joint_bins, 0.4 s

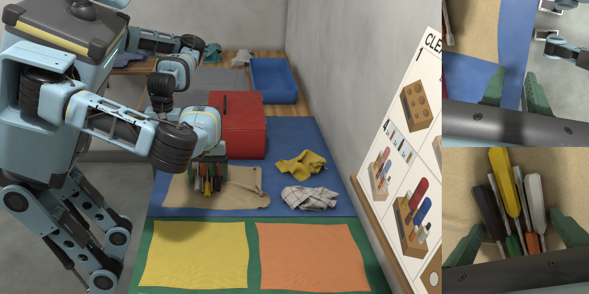R joints 97 21 -98 102 -109 80 -8, 428 -53 18, 1 -1 -100, -100 -2 -1, 95. L joints 98 26 -98 133 -110 89 12, 282 68 77, -1 -1 -100, -99 11 1, 29. Torso joints 434. Base. Camera 473 -1208 769, 0 87 -48, 100 0 0

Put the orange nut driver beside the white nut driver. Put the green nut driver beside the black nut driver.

128 128 128 128 128 128 128 213 128 128 128 128 128 128 128 67 128 128 128 128
